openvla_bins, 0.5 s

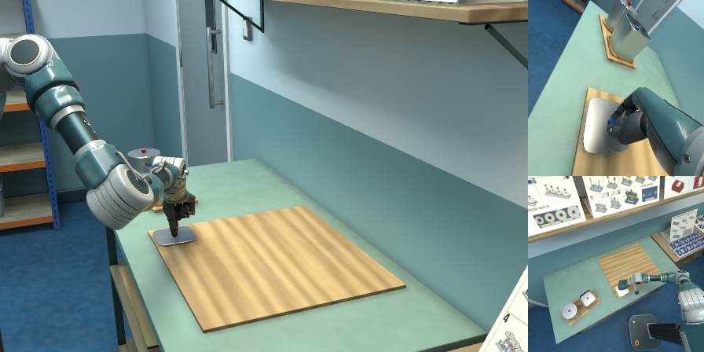R -235 141 1675, 3 95 31, 1 -32 95, 3, tips 15 33 124, 16 58 125, 6 44 69, -10 40 60, -21 41 54. Base. Camera 1510, -2 -95 -32

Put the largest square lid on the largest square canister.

127 87 119 128 124 127 0 128 128 128 128 128 128 128 128 125 127 129 126 128 129 125 128 128 128
